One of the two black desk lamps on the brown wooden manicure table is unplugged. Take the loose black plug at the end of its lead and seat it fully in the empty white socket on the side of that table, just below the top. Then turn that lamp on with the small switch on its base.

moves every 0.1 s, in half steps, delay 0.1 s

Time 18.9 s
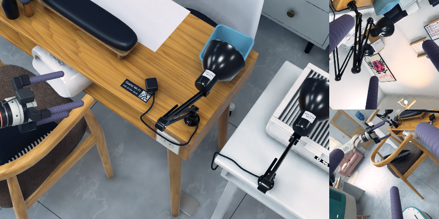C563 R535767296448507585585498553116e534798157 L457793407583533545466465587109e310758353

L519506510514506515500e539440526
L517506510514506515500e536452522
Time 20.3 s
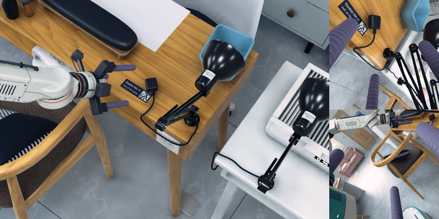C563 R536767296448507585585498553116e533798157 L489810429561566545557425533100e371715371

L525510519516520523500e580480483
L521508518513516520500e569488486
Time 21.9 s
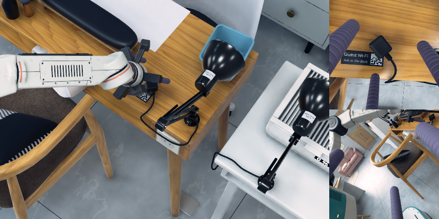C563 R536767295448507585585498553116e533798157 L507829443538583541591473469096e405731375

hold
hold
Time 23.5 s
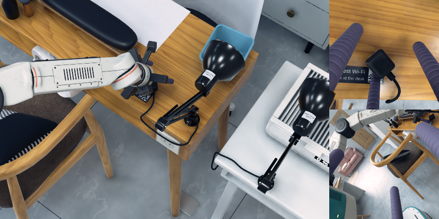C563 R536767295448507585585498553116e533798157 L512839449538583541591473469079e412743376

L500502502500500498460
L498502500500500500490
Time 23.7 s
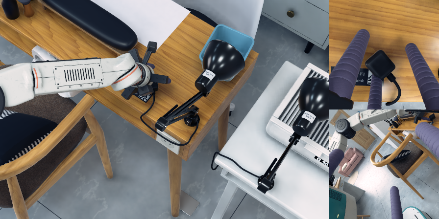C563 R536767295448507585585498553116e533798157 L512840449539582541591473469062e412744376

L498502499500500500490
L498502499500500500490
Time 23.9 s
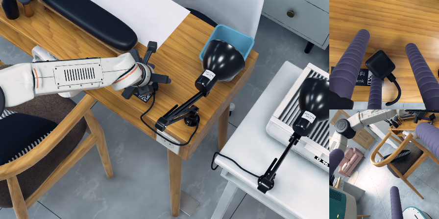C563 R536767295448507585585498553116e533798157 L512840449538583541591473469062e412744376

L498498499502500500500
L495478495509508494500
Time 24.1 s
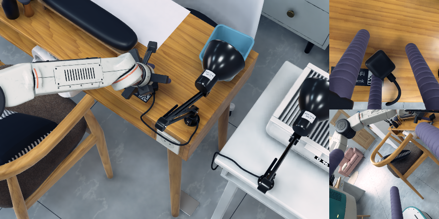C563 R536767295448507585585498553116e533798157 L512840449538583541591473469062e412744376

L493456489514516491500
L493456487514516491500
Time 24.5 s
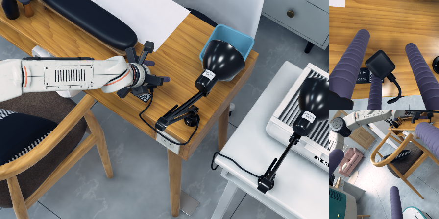C563 R535767295447507585585498553116e533798157 L512833447547576545586472458062e407737376

L496484484511510495500e504470489
L494484483511510495500e493480496
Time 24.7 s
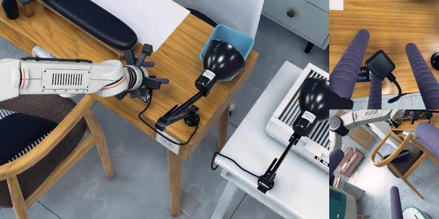C563 R536767295447507585585498553116e533798157 L512831445550573546584472453062e407733375

L490486484511510493500
L490488484509510494500
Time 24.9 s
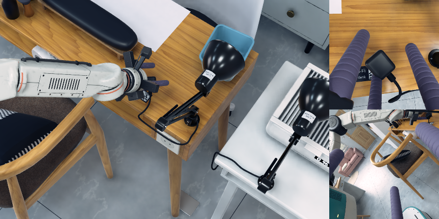C563 R536767295447507585585498553116e533798157 L511830444553570547581473449062e406730374

L493496479509510496500
L495500477511508495500e461528519
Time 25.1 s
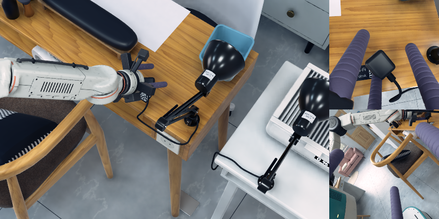C563 R535767295447507585585498553116e533798157 L510829442557567548579473445062e402730376

L495500477513508493500e459534520
L495498479513510493500e459534518
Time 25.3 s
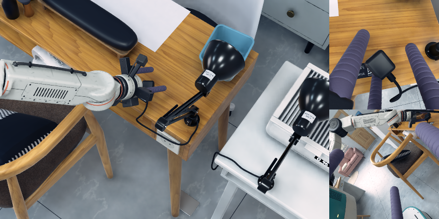C563 R536767295447507585585498553116e533798157 L510829439559564549577474441062e397732378

L493500479511510493500
L493498479511508493500
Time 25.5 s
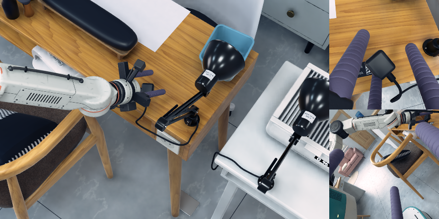C563 R536767295448507585585498553116e533798157 L510829437562561550574475437062e393736379

L493500479511508495500
L495500477513510495500
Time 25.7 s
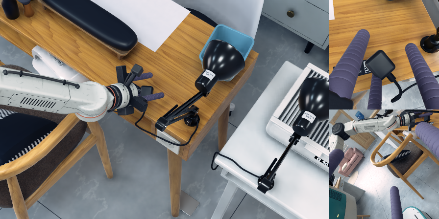C563 R536767295447507585585498553116e533798157 L509829435565557550572477434062e388739381

L493500469519512492500
L489502462522512491500
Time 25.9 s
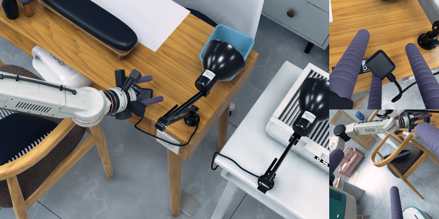C563 R536767295447507585585498553116e533798157 L509830432568553550568479430062e385742382

L488502458524512488500
L490502457524514488500
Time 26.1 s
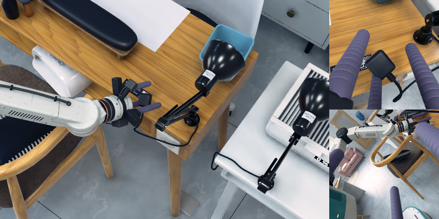C563 R536767295447507585585498553116e533798157 L508830427572547552565483426062e379748383

L487502454528514489500
L486502450532514488500
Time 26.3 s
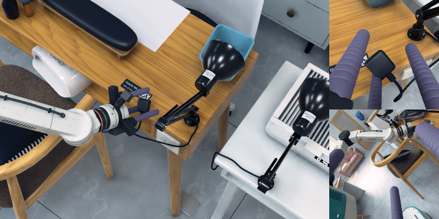C563 R536767295447507585585498553116e533798157 L507831423576539552560488421062e375754384

Re502500501 L488502447532514486500e469564497
L490506447532512486500e479564497
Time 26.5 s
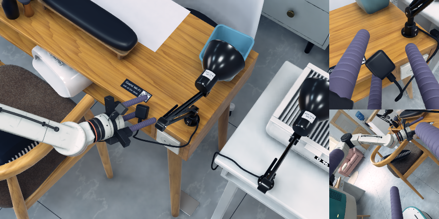C563 R536767295447507585585498553116e533798157 L505831417580529552556496417062e371760384

L492514448536510486500e491562496
L494520450538510487500e505562495
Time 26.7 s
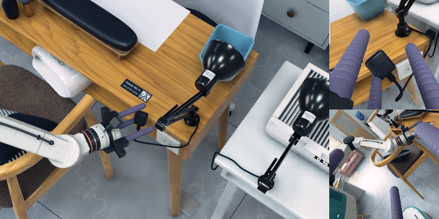C563 R535767295447507585585498553116e533799157 L504832412583519552552504415062e368766383

L501530452538510487500e519564493
L508546457540510485500e541568492
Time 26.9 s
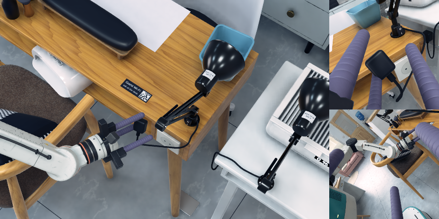C563 R536767295447507585585498553116e533798157 L504834406586508551550514414062e368772383

L515558459541508484500e559576488
L520566461543506484500
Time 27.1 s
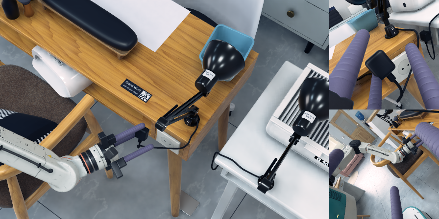C563 R535767295448507585585498553116e533798157 L506840402588496548547524415062e372780382

L522570464541502484500
L523568468537500483500
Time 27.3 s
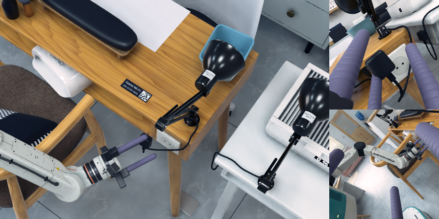C563 R536767295448507585585498553116e533798157 L508848398588483544548534419062e379789380

L497496503500500500500
hold
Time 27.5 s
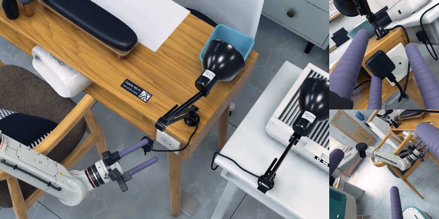C563 R536767295448507585585498553116e533798157 L508848397588481544548535420062e382793379

hold
hold
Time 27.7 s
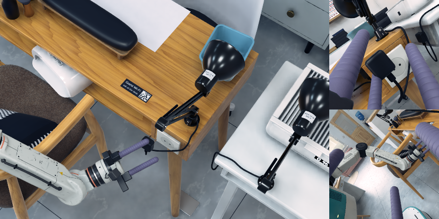C563 R535767296447507585585498553116e533798157 L509848397588481544548535420062e382792379

hold
hold
Le515490503
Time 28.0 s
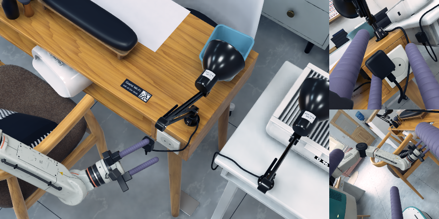C563 R536767295448507585585498553116e533798157 L509848397588481544548535420062e382792379

Le528476506
Le536472506
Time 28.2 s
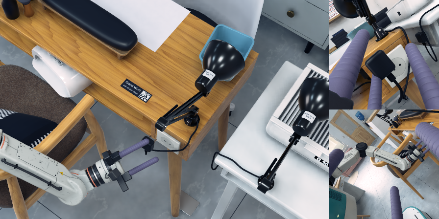C563 R536767295448507585585498553116e533798157 L509848397588481544548535419062e383791379

Le540470505
Le544468504
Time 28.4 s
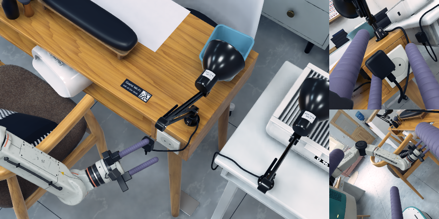C563 R536767295448507585585498553116e533798157 L509848397588481543548535419062e387788380

Le548468501
Le547470499
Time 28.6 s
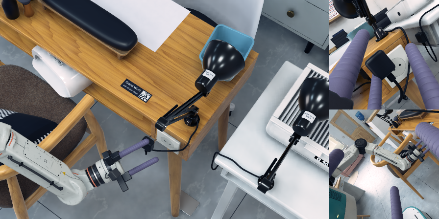C563 R536767295448507585585498553116e533798157 L509848397588480543548535419062e391784381

Le549470497
Le548472495
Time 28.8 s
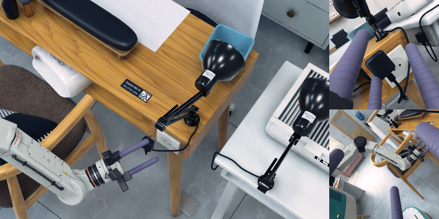C563 R536767295448507585585498553116e533798157 L509848397588480543548535419062e396781381

Le548472493
Le551474490
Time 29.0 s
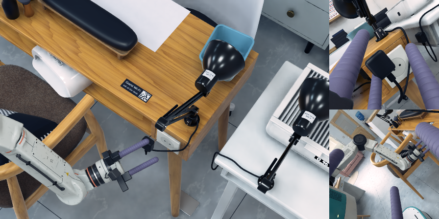C563 R536767295448507585585498553116e533798157 L509848397588481543548535419062e401777380

Le556474485
Le552476484
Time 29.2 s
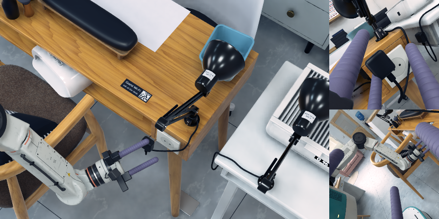C563 R536767295448507585585498553116e534799157 L509848397588481543548535419062e406774379

Le553480481
Le553484479
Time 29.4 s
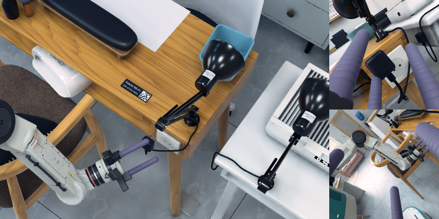C563 R536767295448507585585498553116e533798157 L509847397588480543548535419062e412771378

Le558480474
L498498499e555484473
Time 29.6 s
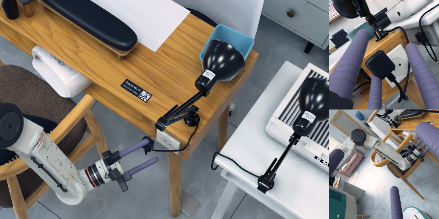C563 R536767295448507585585498553116e533798157 L509848397588481543547535419062e418768376

Le547488475
hold
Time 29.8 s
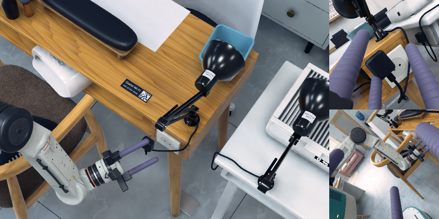C563 R536767295448507585585498553116e533798157 L509848397588481543547535419062e424766373

Le511498493
hold
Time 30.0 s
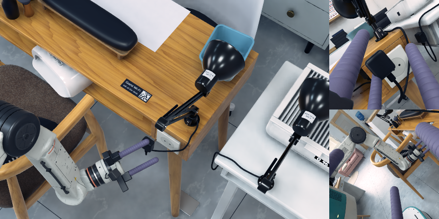C563 R536767295448507585585498553116e533799157 L509848397588481543548535419062e427765371

hold
hold
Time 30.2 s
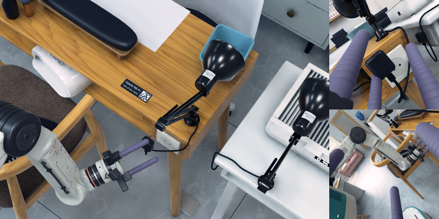C563 R536767295448507585585498553116e533798157 L509848397588481544548535420062e427765371

L507512494505500497500
L516526488513500493500
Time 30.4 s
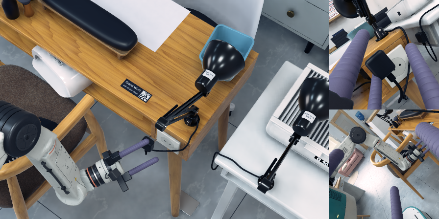C563 R536767295448507585585498553116e533798157 L509848397588480544548536420062e427765371

L522540480519500492500
L526544480521498491500
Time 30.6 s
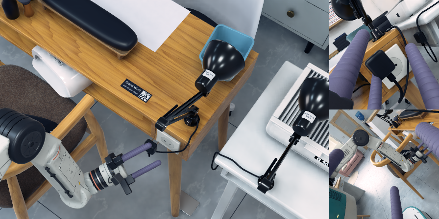C563 R536767295448507585585498553116e533798157 L512852396587475542549539422062e429771369

L525544486519498493500
L522536497513498495500
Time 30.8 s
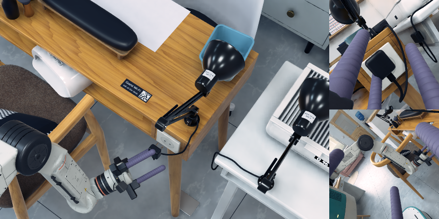C563 R536767295448507585585498553116e533798157 L515857393586469540551543425062e431780366

L514526507
L508516508
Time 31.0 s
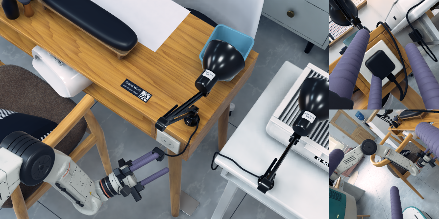C563 R536767295448507585585498553116e533798157 L517861394585465539552546428062e433788362

L502504508
hold
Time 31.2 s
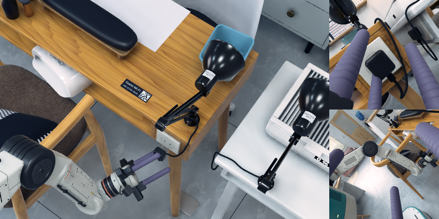C563 R536767295448507585585498553116e533798157 L518862395585466539552546428062e433791361

hold
L498498499
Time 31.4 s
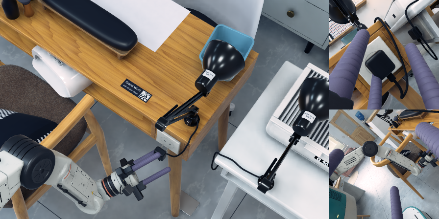C563 R536767295448507585585498553116e533798157 L518862395585466540552546428062e433791361

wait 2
L502500508502500501500
L504502516503498503500
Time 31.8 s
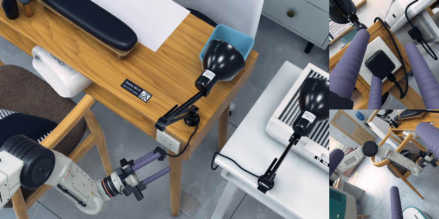C563 R536767295448507585585498553116e533798157 L518862395585466540552546428062e433791361

L504500518
L505498513
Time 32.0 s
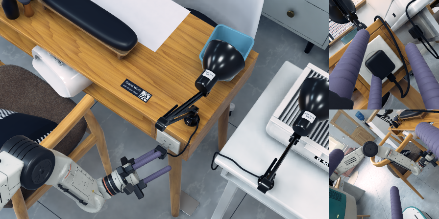C563 R536767295448507585585498553116e533798157 L519863397586467540552547428062e432792361

L507498511
L507498513
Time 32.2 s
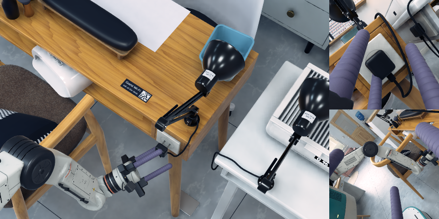C563 R536767295448507585585498553116e533798157 L520863398586467540552547429062e432792361

L509498514
L512498518
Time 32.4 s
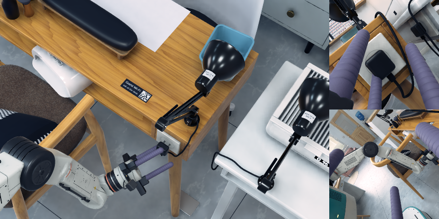C563 R536767295448507585585498553116e533798157 L521863399585467540552547429062e432793361

L513498522
L513498522
